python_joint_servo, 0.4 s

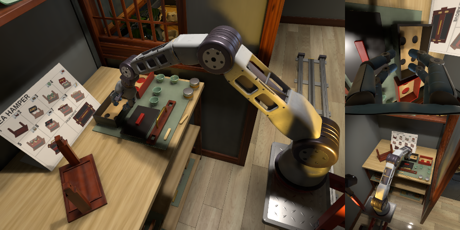R joints 6 46 73 5 35 -10, 1095 -72 117, 45 0 -89, 89 1 45, 26, tips 18 -21 146, 18 21 146, -18 21 146, -18 -21 146. Torso joints 338. Base. Camera 513 559 856, 31 -61 -72, -93 -36 -10
arm.servo_j([0.106, 0.800, 1.267, 0.086, 0.617, -0.174])
arm.gripper.move(0.026)
arm.move_thumb(0.018, -0.021, 0.146)
arm.move_index(0.018, 0.021, 0.146)
arm.move_middle(-0.018, 0.021, 0.146)
arm.move_ring(-0.018, -0.021, 0.146)
torso.move(0.338)
base.move(0.000, 0.000, 0.000)

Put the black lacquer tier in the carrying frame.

arm.servo_j([0.116, 0.866, 1.263, 0.088, 0.545, -0.168])
arm.gripper.move(0.008)
arm.move_thumb(0.018, -0.015, 0.145)
arm.move_index(0.018, 0.013, 0.145)
arm.move_middle(-0.018, 0.013, 0.145)
arm.move_ring(-0.018, -0.013, 0.145)
